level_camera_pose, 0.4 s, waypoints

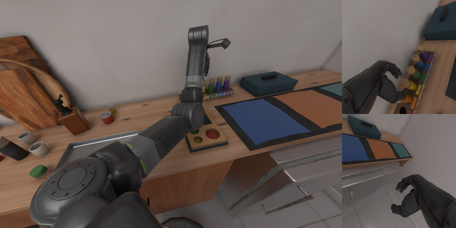R 521 196 -11, 0 100 0, 74 0 67, 42, tips 15 18 124, 23 75 126, 7 75 125, -10 40 66, -22 39 60. L 155 269 611, 0 100 0, -40 0 -92, 41, tips 15 -19 124, 24 -75 126, 7 -75 125, -10 -41 66, -21 -39 60. Base. Head 43 36. Camera 417, -6 65 75, 100 9 0
R630549247500600500574500567042t500500500i500500500m500500500r500500500l500500500 L539567403500600500460500408041t500500500i500500500m500500500r500500500l500500500 B500500500 E500500

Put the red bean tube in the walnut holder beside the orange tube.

L530563395500600500462500408041r500500499 E499500
